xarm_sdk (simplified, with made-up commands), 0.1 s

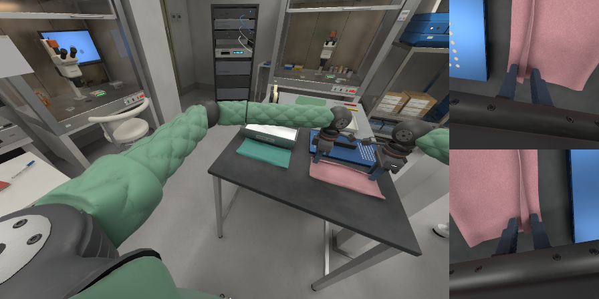R 783 -322 780, 0 1 -100, 100 -3 0, 22. L 792 -112 781, 0 1 -100, -100 3 0, 22. Base. Camera 140 34 1272, 69 34 -64, 44 -90 -1
right.set_servo_cartesian([783.5, -321.9, 780.4, 180.0, -0.4, 88.3])
right.set_gripper_position(170)
left.set_servo_cartesian([791.7, -111.8, 781.2, -179.9, 0.4, -91.9])
left.set_gripper_position(170)
base.move(0.0, 0.0, 0.0)

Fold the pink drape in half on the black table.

right.set_servo_cartesian([793.0, -321.9, 783.5, 179.9, -0.4, 88.3])
right.set_gripper_position(139)
left.set_servo_cartesian([800.3, -112.0, 783.5, -179.8, 0.0, -91.9])
left.set_gripper_position(139)
